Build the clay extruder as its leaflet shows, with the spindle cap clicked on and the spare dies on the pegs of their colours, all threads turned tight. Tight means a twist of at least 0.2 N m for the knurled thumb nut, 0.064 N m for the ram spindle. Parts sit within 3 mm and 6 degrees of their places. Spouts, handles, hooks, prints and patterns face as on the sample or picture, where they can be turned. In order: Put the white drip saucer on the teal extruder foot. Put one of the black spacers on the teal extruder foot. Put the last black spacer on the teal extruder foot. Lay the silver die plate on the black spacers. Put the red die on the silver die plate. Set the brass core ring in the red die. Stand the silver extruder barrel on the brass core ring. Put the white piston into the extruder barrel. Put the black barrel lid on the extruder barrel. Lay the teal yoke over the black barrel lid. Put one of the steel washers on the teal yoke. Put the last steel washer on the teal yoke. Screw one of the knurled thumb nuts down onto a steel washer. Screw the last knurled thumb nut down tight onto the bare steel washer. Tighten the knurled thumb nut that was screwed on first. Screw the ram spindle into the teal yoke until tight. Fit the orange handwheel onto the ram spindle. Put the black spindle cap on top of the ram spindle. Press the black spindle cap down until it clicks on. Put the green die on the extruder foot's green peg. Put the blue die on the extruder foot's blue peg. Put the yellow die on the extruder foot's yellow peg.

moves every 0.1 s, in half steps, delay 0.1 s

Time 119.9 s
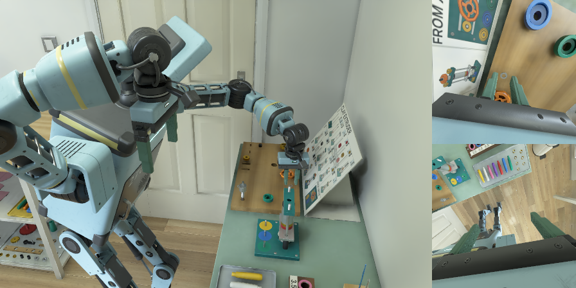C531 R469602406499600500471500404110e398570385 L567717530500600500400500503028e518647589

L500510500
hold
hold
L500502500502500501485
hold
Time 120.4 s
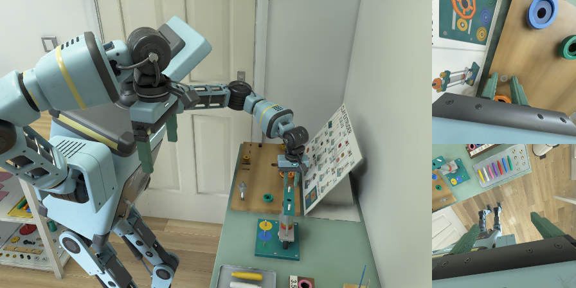C531 R469602406499600500471500404110e398570385 L567719530500600500400500503027e518648589

hold
hold
L499502502500500500497
hold
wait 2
L495490485500496500500
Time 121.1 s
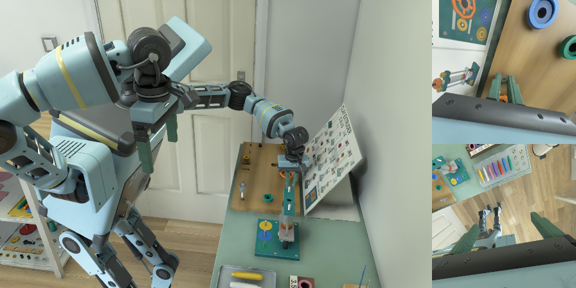C531 R469602406499600500471500404110e398570385 L567719530500600500400500503014e518648588

L486474467500494500500
L471456445500490500500e511478481
L458450428500484500500e514474473
L450448419500482500500
L448446418500484500500
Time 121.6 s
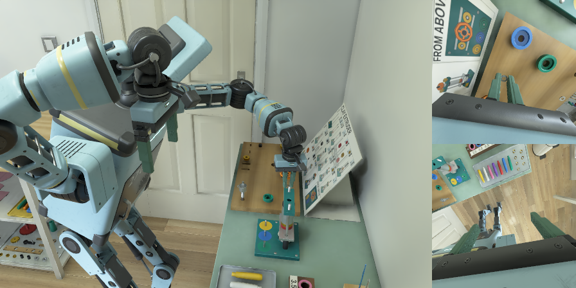C531 R469602406499600500471500404110e398570385 L561712520500600500400500495014e520645585

L448444418500484500500
L448446418499482502500
L451446417499482502500
L453446418500482500500
L455446416500482500500e511468432
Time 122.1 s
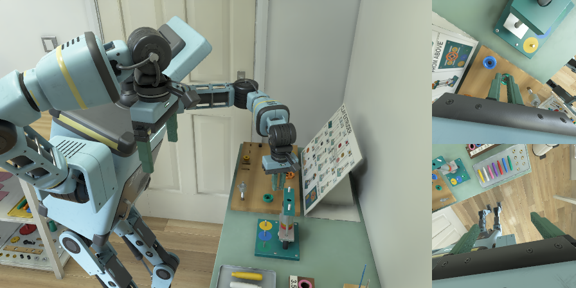C531 R469602406499600500471500404110e398570386 L547697498500600500402500479014e524640572

L459446413500484500500
L466444411500484500500
L473444408499482502500
L487448406499482502500
L504452406500482500500
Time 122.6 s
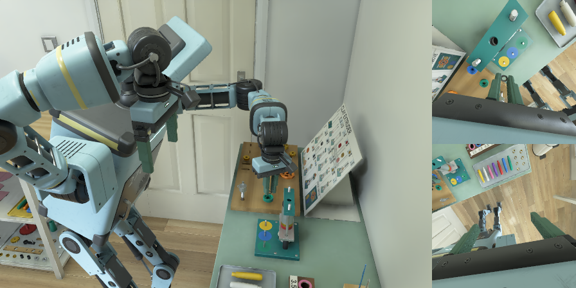C531 R469602406499600500471500404110e398570386 L537682475500600501407500464014e526632551

L531464418500484500500
L556476433500484500500
L560492457500488500500
L548500479499492497500
L527504495
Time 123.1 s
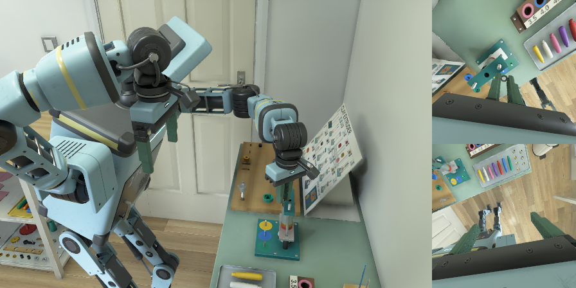C531 R469602406499600500471500404110e398570386 L545674455498600501413499451014e521627527

L510502501
hold
hold
hold
hold
hold
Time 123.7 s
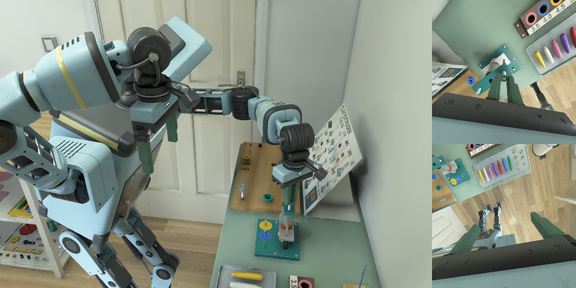C531 R469602406499600500471500404110e398570385 L549674454499600500414500449014e521628526

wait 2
L501504498
L503508499
L500512500
L500512500
L500512500
